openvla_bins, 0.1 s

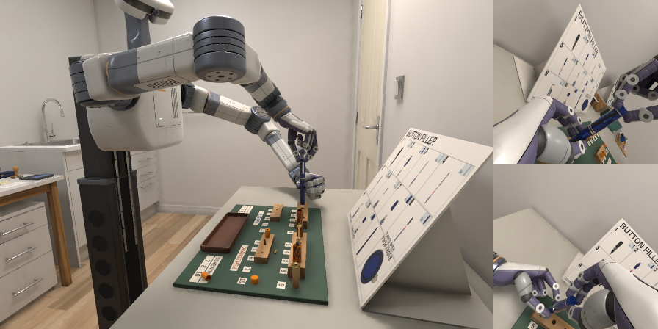R 167 -20 854, 4 99 15, 98 -1 -18, 6, tips 13 37 124, 25 59 126, 6 56 124, -10 43 56, -22 41 51. L 175 69 873, -59 17 -79, -81 -9 58, 9, tips 16 -35 125, 24 -59 125, 6 -60 125, -10 -43 56, -22 -41 51. Base. Camera 1121, -3 -98 -18

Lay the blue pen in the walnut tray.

128 128 128 128 128 128 0 128 128 128 128 128 128 128 128 128 128 128 128 128 128 128 128 128 128 128 128 128 0 128 128 128 128 128 128 128 128 128 128 128 128 128 128 128 128 128 128
